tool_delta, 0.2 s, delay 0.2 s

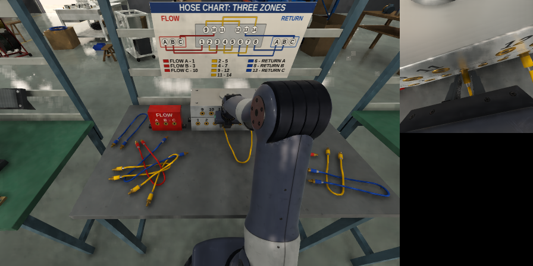R 123 527 610, 0 88 48, 100 0 0, 25. Base. Head 0 44. Camera 585, 0 69 72, 100 0 0

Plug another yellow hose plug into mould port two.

R501498484500500499501 B500500500 E499500
